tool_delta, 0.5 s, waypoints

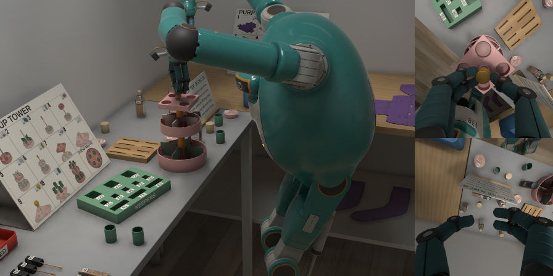R -84 606 2125, 1 100 0, -3 0 -100, 30, tips 0 -24 130, 12 23 131, -12 23 131. L -113 658 1774, 0 100 -1, -40 1 92, 19, tips 0 19 145, 12 -18 146, -12 -16 147. Base. Camera 914, -2 42 91, 100 4 0

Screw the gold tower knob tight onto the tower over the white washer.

R500500500500500500499t500500500i500500500m500500500 L499500501501501622485t500489496i500509497m500510497 B500500500
